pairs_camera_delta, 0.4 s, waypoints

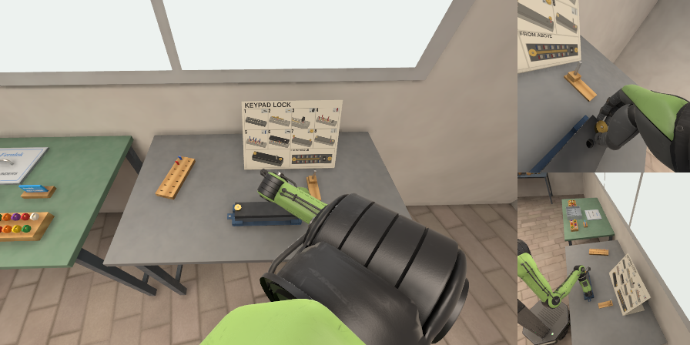R 136 123 808, 1 60 80, 96 -23 16, 20, tips 14 29 124, 24 63 125, 6 63 125, -10 42 56. Base. Head -46 52. Camera 786, 0 -62 -78

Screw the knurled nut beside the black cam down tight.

position x=+3 y=-2 z=-1 rotation rx=-2.0 ry=-22.9 rz=-29.5 grip=+12 thumb thumb_x=+1 thumb_y=-6 thumb_z=+0 index index_x=+0 index_y=+6 index_z=+0 middle middle_x=+0 middle_y=+6 middle_z=+0 ring ring_x=+0 ring_y=-1 ring_z=+5 | base forward=+0 left=+0 turn_left=+0.1
